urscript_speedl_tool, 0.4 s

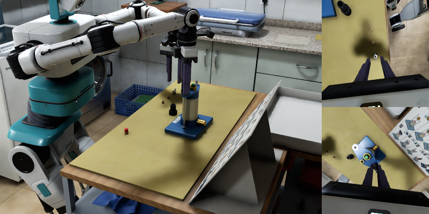R 92 524 1277, 1 100 0, 16 0 -99, 15. L 67 634 1658, 0 100 0, -90 0 43, 39. Base. Camera 713, 0 42 91, 100 -1 0

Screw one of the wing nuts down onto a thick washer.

speedl(in_tool([0.000, 0.002, 0.001, -0.01, 0.00, 2.09]), a=5) # right
rq_move(254) # right
speedl(in_tool([0.000, 0.000, 0.000, 0.00, 0.00, 0.00]), a=5) # left
rq_move(178) # left
set_base([0.000, 0.000, 0.000])
